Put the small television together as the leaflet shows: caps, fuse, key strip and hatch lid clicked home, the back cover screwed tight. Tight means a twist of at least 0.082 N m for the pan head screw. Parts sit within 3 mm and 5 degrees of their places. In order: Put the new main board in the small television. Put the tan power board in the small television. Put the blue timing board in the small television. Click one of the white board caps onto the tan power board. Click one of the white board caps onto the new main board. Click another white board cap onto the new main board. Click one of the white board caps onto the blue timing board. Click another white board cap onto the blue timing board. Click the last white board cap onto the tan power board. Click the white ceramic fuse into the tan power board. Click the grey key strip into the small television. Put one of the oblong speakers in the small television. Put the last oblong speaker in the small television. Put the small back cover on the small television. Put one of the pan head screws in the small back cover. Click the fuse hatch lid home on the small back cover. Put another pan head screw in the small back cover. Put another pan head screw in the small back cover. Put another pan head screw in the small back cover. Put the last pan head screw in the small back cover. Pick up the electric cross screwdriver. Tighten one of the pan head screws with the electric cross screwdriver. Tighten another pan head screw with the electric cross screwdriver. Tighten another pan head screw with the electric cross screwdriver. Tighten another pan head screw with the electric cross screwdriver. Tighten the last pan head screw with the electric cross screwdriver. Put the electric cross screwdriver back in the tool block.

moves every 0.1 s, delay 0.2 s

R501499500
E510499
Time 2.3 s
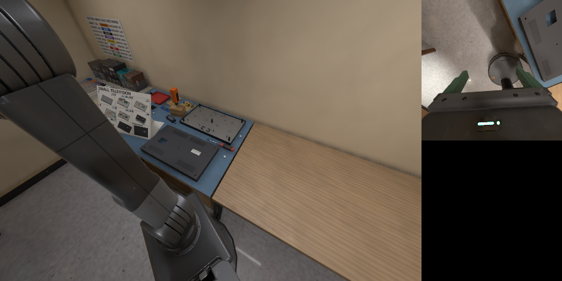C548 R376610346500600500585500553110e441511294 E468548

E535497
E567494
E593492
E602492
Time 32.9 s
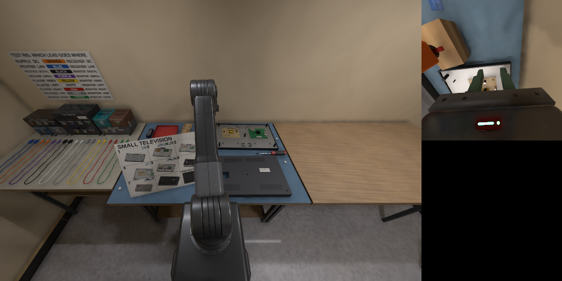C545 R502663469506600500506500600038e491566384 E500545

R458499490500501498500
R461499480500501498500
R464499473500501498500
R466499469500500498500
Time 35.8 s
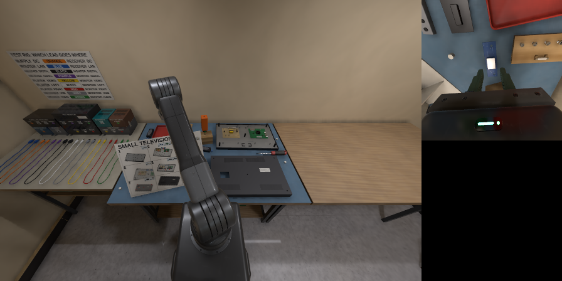C545 R454679439517598498511500599038e458561373 E500545

R501515499
R501509499
R501504499
R501501499
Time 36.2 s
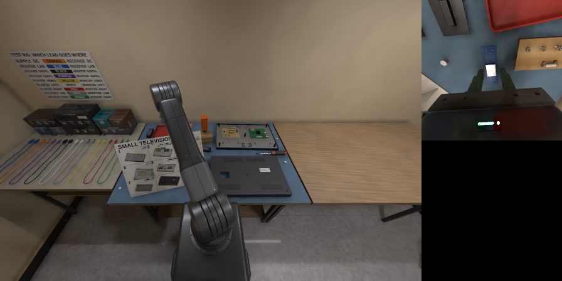C545 R454686439518598498511500599038e457564375 E500545

hold
R500499499500500500463
hold
hold
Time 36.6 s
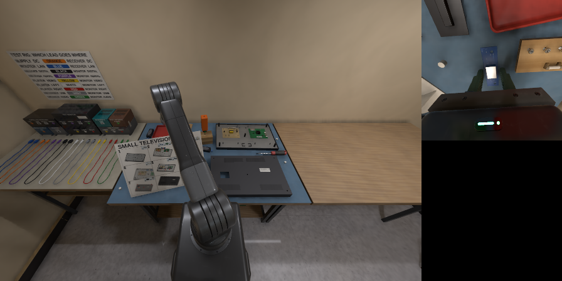C545 R454688439518598498511500599038e457565375 E500545

hold
hold
hold
hold
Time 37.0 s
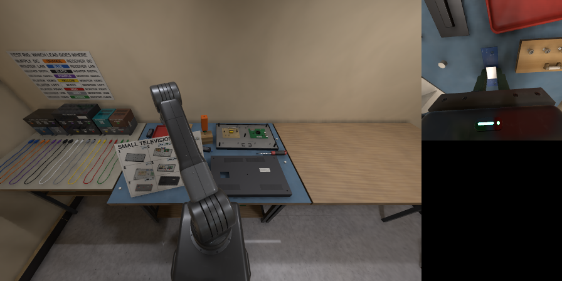C545 R454688439518598498511500599021e457565375 E500545

hold
R501496499
R501491499
R501484499
R501480499
R501483499
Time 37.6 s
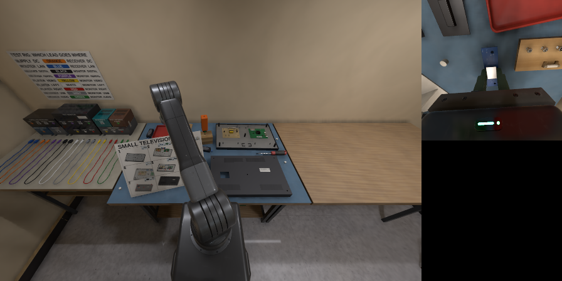C545 R454685439518598498511500599021e457564374 E500545

R501489500
R501494500
hold
hold
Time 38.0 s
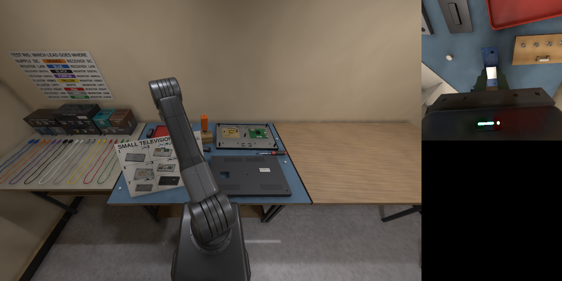C545 R454679439518598498511500599021e458560372 E500545

hold
R497495501
R493489503
R489479505
R487469505
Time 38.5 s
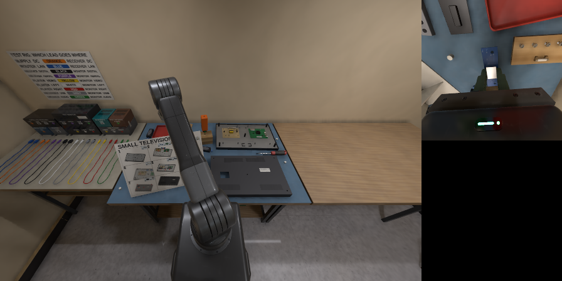C545 R453678440518598498511500599021e458560372 E500545

R490460504
R498457504
R511460507500499500500
R523468512
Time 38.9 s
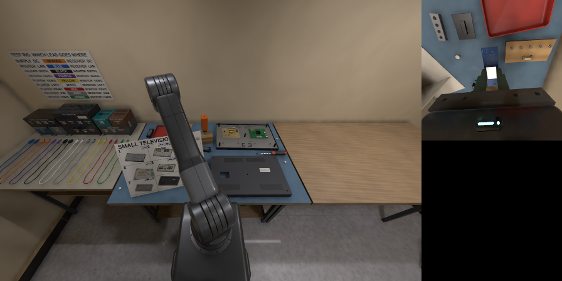C545 R449663442518598498511500599021e458556369 E500545

R533481518
R539493521500499500500
R541499522
R542499522500499500500
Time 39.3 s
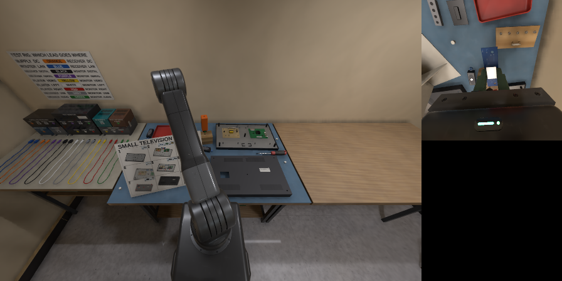C545 R459652449517598498510500600021e464551368 E500545

R542499522
R541499522
R541499522500499500500
R541499522
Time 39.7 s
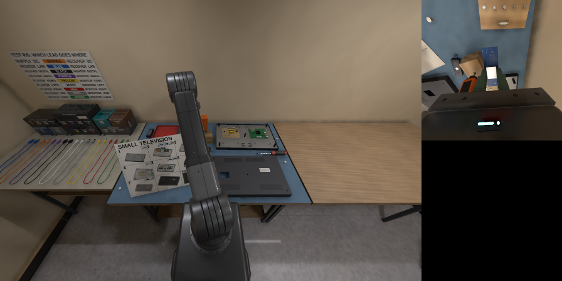C545 R478652459517598498509500600021e473555375 E500545

R541500521501499500500
R542499517
R544499506
R544500494500499499500
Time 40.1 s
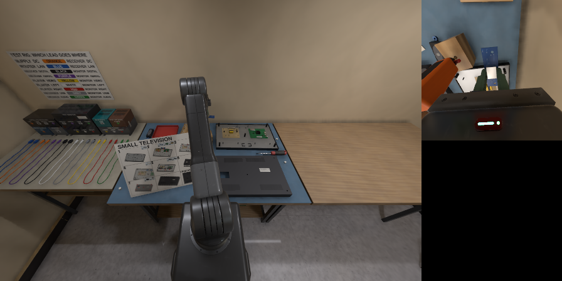C545 R496652468517599498507500600021e482562381 E500545

R543501485
R542504483500499500500
R542509490
R542515500500499500500
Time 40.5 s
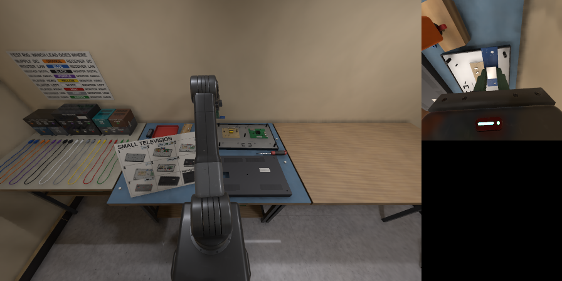C545 R515653465518598499506500600021e492561381 E500545

R541519507
R540520509
R540520510501499499500
R540520510
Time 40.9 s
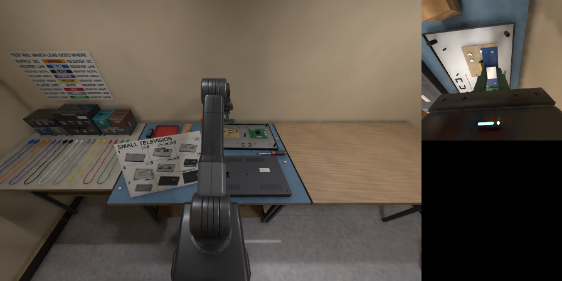C545 R536661466517599498505501600021e504567385 E500545

R539520511
R539520511500499500500
R538519510
R534517508
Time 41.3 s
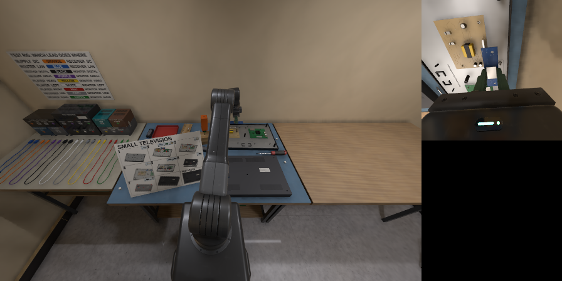C545 R552670471518598499504500600021e512577389 E500545

R524512506
R515507504
R506502501
hold
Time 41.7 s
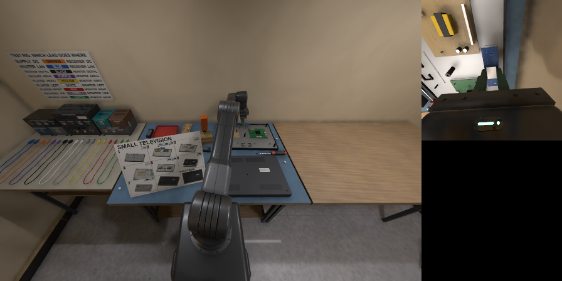C545 R565677474517598499503501600021e520594392 E500545

hold
hold
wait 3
R498499498
hold
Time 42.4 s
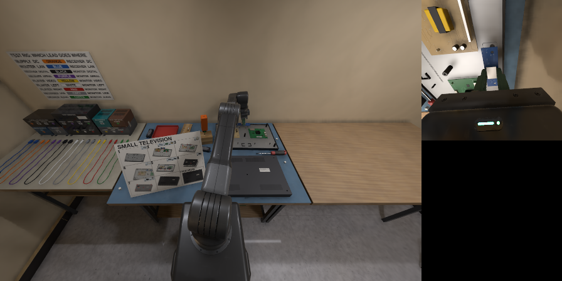C545 R566677475518598499503500600021e521596392 E500545

hold
hold
R499503499500499500500
R499507500
R499509500501500500500
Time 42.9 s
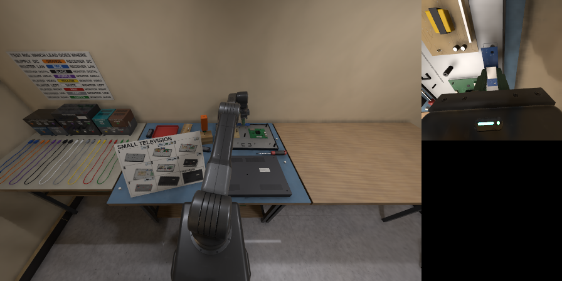C545 R566677474518598499503500600021e521596392 E500545

R500508499
R500506498
R499506499
R499503499
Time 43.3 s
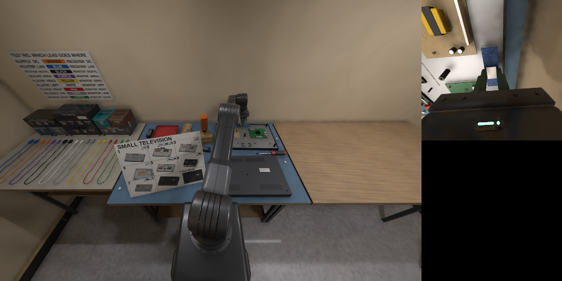C545 R566681475517598500503500600021e521598392 E500545

hold
hold
R499501499500500500515
R499501499500500500513
hold
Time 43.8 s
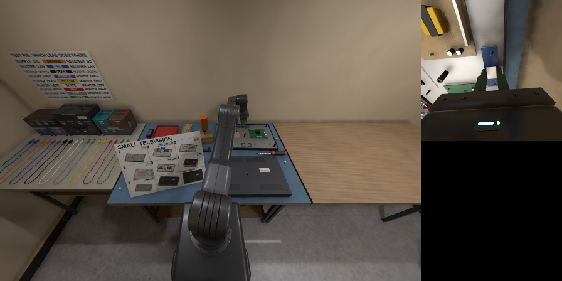C545 R566682475518598500503500600021e521599393 E500545

hold
R500498499
hold
hold
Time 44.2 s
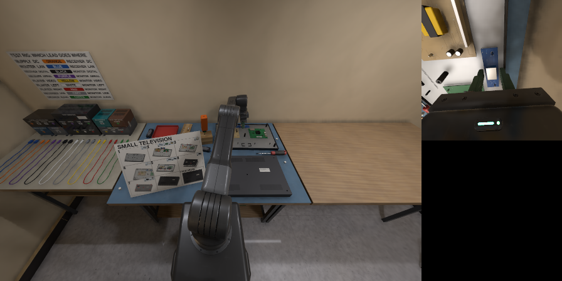C545 R565683475517598500503500600034e521599393 E500545

hold
R499492498
R498484498500500500495
R494473495
R488465491
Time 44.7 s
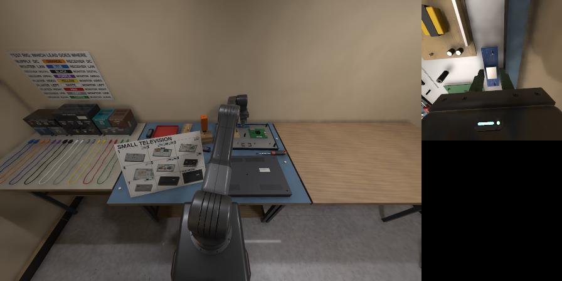C545 R566682474517598500503500600034e521598392 E500545

R479464485500500500505
R470469479500501501500
R466472476
R466472475500501501500
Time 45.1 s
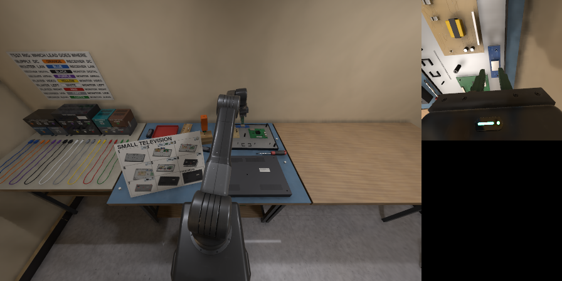C545 R560669471517598500503500600029e517582389 E500545

R466472476499501501500
R466472476499501501500
R466473476
R466473476500501501500
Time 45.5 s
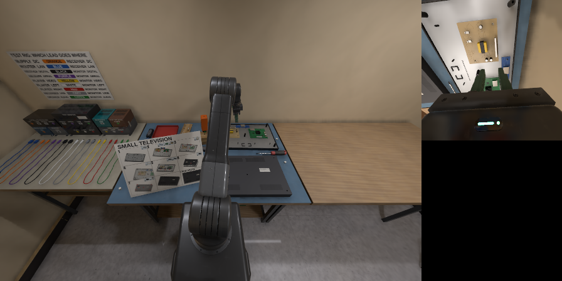C545 R546656461516599500504499600029e510560381 E500545

R467474474
R468475471499501501500
R470478467499501501500
R473482464500501501500
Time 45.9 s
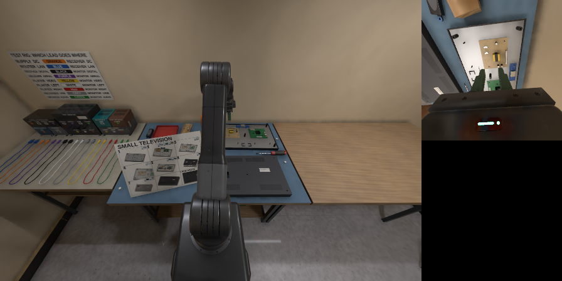C545 R531645450515599500505499600029e502545370 E500545

R476486460500501502500
R478489457
R481493455499501501500
R484497454
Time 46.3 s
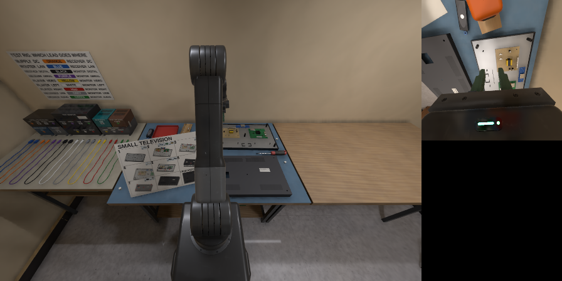C545 R518637435513599500507499600029e496532356 E500545

R486499453500501501500
R487499453
R487499453500501501500
R487499452499501501500
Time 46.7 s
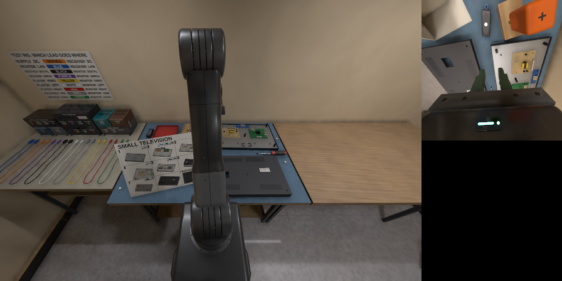C545 R510635415512599500508499600029e493522342 E500545

R487499452499501501500
R486500453500501501500
R483500454500501501500
R480499456499501501500
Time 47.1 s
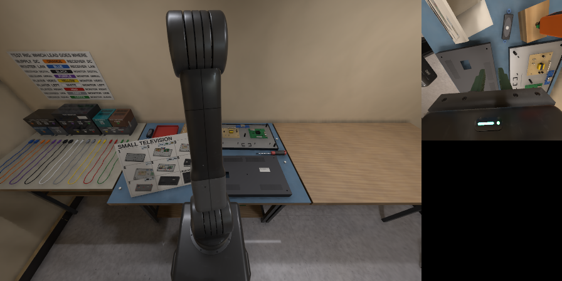C545 R503635392511599499510499600029e492513323 E500545

R474499460499501501500
R467500464500501502500
R462500470500501502500
R458500476
